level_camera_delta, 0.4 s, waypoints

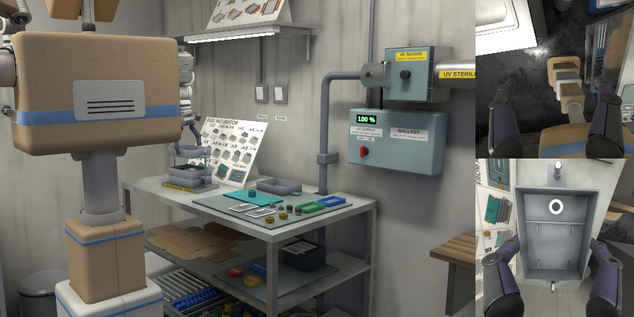R -206 294 1868, 11 99 -10, -66 0 -75, 103, tips 0 -60 146, 0 59 147. L -746 60 1551, 0 100 1, 82 0 58, 126, tips 0 75 146, 0 -74 147. Base. Camera 458, 0 18 98, 100 1 0

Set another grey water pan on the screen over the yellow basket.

R500544499501500500485t500535498i500448493 L500500500501500500500 B500500500
